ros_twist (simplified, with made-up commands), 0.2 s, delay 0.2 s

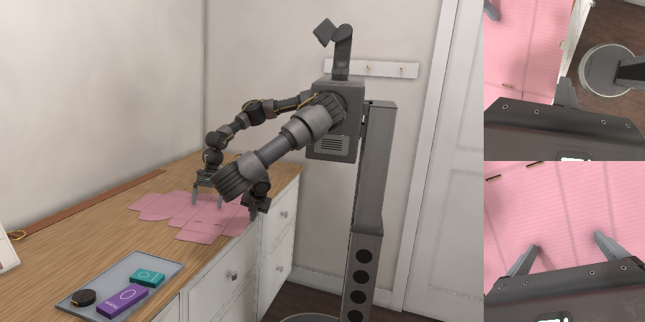R 566 8 22, 0 34 -94, 100 0 0, 110. L 325 119 40, 19 -38 -91, -98 0 -20, 0. Base. Camera -19 1547 708, 26 -92 -28, -96 -28 4

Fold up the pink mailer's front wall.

right_twist: {linear: {x: 0.002, y: 0.002, z: -0.036}, angular: {x: 0.00, y: 0.00, z: 0.00}}
right_gripper: {position: 0.110}
left_twist: {linear: {x: 0.018, y: -0.002, z: -0.073}, angular: {x: -0.09, y: -0.23, z: -0.02}}
left_gripper: {position: 0.000}
cmd_vel: {linear: {x: -0.001, y: 0.000}, angular: {z: 0.00}}
